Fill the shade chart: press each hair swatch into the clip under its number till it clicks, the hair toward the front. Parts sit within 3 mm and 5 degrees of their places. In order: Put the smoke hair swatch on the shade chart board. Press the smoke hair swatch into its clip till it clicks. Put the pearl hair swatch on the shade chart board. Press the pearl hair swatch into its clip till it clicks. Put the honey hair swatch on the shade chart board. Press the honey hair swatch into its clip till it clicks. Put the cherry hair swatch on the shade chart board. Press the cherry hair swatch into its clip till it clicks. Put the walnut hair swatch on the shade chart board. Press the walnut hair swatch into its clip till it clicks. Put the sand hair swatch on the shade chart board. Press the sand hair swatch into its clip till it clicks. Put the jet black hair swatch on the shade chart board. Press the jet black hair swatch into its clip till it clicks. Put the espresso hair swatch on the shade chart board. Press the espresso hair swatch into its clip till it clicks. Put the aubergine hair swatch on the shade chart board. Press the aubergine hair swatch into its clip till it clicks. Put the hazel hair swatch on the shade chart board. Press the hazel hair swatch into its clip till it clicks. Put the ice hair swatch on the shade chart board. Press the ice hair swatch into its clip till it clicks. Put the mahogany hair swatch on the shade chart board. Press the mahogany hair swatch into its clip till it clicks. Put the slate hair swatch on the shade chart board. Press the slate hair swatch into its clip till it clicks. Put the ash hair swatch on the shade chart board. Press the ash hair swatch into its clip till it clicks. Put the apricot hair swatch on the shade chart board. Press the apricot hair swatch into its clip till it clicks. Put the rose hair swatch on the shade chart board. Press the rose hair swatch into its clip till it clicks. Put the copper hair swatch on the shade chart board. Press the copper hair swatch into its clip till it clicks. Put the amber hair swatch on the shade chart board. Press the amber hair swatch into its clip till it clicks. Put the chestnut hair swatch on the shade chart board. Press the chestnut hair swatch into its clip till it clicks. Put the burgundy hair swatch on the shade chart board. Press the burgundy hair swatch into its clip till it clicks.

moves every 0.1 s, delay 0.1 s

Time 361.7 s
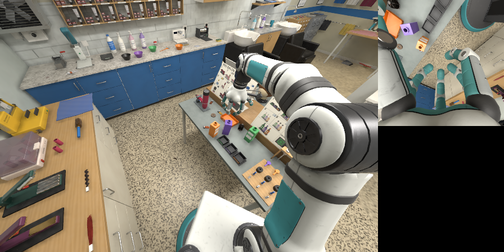C550 R559618379500600500404500473093t500381627i526492647m513518647r486518646l475492646e559539278 E525550

B511531500
B506518500
B504508500
B510510500
B521520500
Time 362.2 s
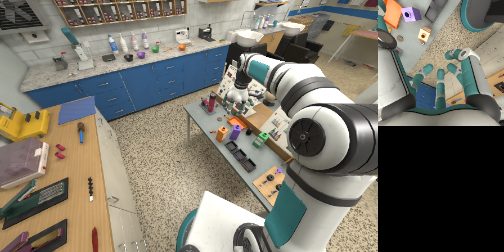C550 R560618378500600500404500473093t500381627i526492647m513518647r486518646l475492646e560538276 E525550

B529527499
B528527499
B520519500
hold
hold
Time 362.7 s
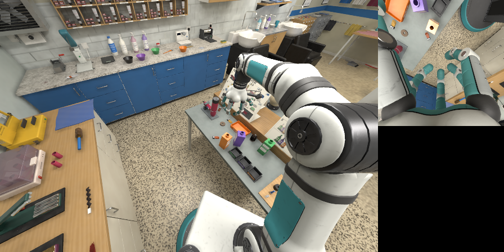C551 R559619378500600499404500473093t500381627i526492647m513518647r486518646l475492646e559538275 E525550

hold
hold
hold
hold
hold
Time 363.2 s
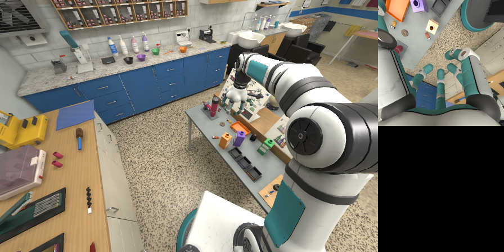C550 R559618379500600500404500473093t500381627i526492647m513518647r486518646l475492646e558539278 E525550

hold
hold
hold
R500503501
R500506503
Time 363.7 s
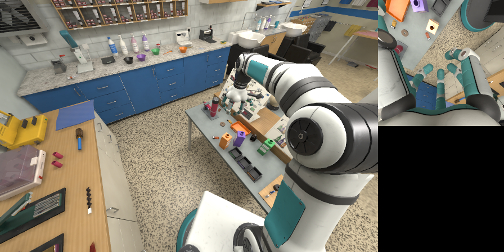C550 R559618378500600500404500473093t500381627i526492647m513518647r486518646l475492646e558539278 E525550

R499508505
R499511506
R498520511
R497529517
R497538521500499500500
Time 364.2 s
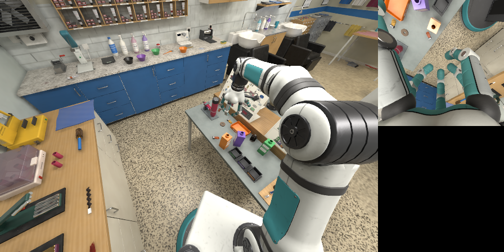C550 R558624383500600500404500473093t500381627i526492647m513518647r486518646l475492646e558541283 E525550

R496542523
R496544522501499500500
R496545521501499500500
R496546519501499500500
R497547518501499500500
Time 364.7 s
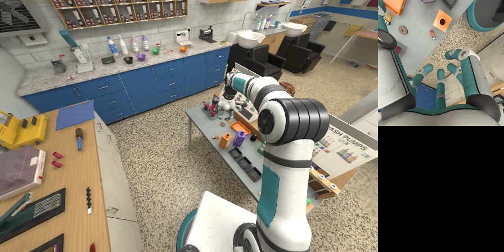C550 R556648395500600499404500471093t500381627i526492647m513518647r486518646l475492646e557553298 E525550

R497547517501499500500
R497547515501499500500
R498548513501499500500
R498549512
R498549510501499500500
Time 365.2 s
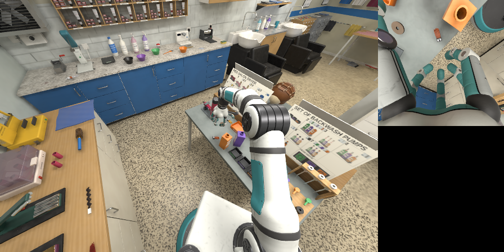C550 R554674405500600499405500469093t500381627i526492647m513518647r486518646l475492646e556569312 E525550

R499549508
R500546505
R500541502
R500530501
R500520499
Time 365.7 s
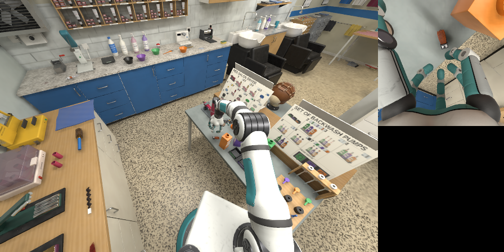C550 R553700409500600499405500469093t500381627i526492647m513518647r486518646l475492646e556586321 E525550

R500510499
R501504499
R501500499
hold
R500499498
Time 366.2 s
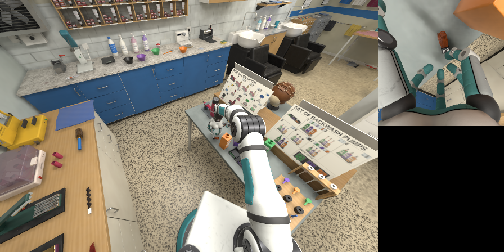C550 R553707409500600500405500469093t500381627i526492647m513518647r486518646l475492646e556590322 E525550

hold
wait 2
R506507500
R510515500
R510522499
R507522499
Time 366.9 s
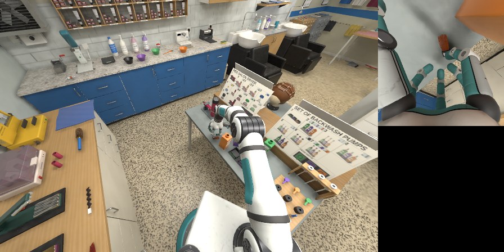C550 R555710409500600500405500469093t500381627i526492647m513518647r486518646l475492646e557593323 E525550

R504518499
R501511500
R498504503
R496501505
R493501511m500502501
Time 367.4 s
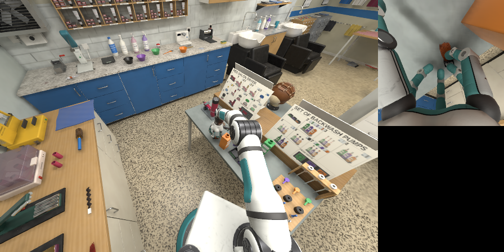C550 R557718411500600500405500469092t500381627i526492647m513517646r486518646l475492646e558600325 E525550

R490501514m500504502
R491500513m500505503
R494500510m500507503
R497495504500502500500m499508503
R498490499500506500500
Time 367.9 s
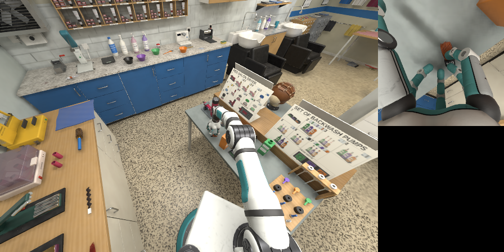C550 R553718417500600500405500468093t500381627i526492647m514518647r486518646l475492646e556609326 E525550

R496488495501513500500m500502501
R493488492501519500500m501496498
R492494489500519500500m501495498
R492499490500516500500m500496498
R494501492500510500500m500498499
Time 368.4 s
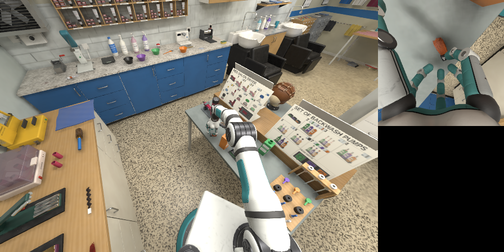C550 R550714415500600500400500493094t500381627i526492647m513520647r486518646l475492646e554602325 E525550

R497500495500505500500
hold
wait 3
R500499498
hold
hold
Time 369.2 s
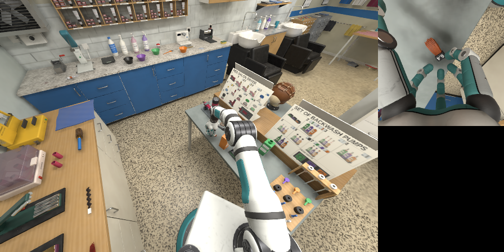C550 R548715413500600500400500503093t500381627i526492647m513519647r486518646l475492646e553600325 E525550

hold
R500506498
R500514497
R500514497
R500509498
R500503499
